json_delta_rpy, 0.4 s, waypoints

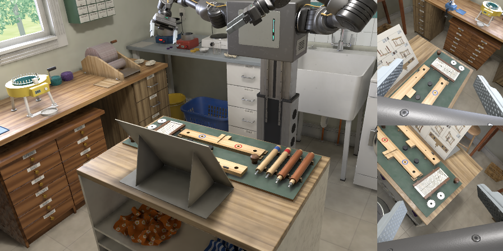R 362 -399 426, 63 39 -68, 76 -49 42, 110. L 473 57 530, 43 -73 -53, -87 -49 -3, 110. Base. Camera 1650 783 826, -68 -57 -46, -61 79 -8

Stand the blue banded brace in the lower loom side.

{"right": {"position": {"x": -1.0, "y": -1.7, "z": 0.1}, "rotation": {"roll": 0.0, "pitch": -0.1, "yaw": 0.0}}, "left": {"position": {"x": -0.1, "y": -2.8, "z": 0.0}}, "base": {"forward": 0.0, "left": 0.0, "turn_left": 1.0}}
